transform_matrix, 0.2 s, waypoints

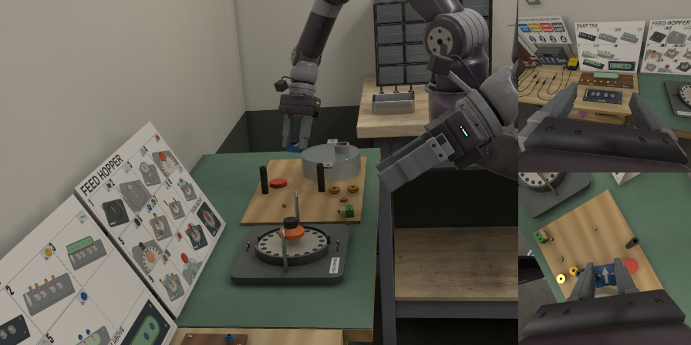R 357 -486 132, 28 33 -90, 78 -63 1, 35. L 400 348 339, 85 -14 -50, -29 -93 -23, 94. Base. Camera 699 1215 678, -13 -93 -33, -98 18 -10
right matrix: 0.559 0.780 0.280 0.357 0.707 -0.625 0.331 -0.486 0.433 0.013 -0.901 0.132; gripper: 0.035
left matrix: 0.431 -0.290 0.855 0.400 -0.341 -0.929 -0.143 0.348 0.835 -0.230 -0.499 0.339; gripper: 0.094
base: 0.000 0.000 0.000

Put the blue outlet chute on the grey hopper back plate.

right matrix: 0.146 0.987 0.074 0.362 0.887 -0.163 0.432 -0.380 0.438 0.003 -0.899 0.141; gripper: 0.000
left matrix: 0.425 -0.300 0.854 0.400 -0.342 -0.927 -0.156 0.348 0.838 -0.225 -0.496 0.339
base: 0.000 -0.001 -0.001
